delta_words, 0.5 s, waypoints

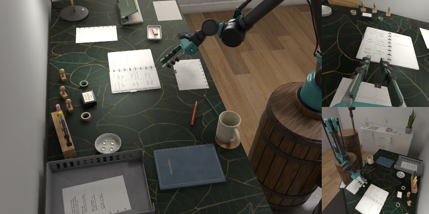R 52 1022 1270, -73 67 -13, -18 0 98, 30. Camera 1109, 2 72 70, 100 -3 0

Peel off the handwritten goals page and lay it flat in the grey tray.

R left 36 down 57 near 8
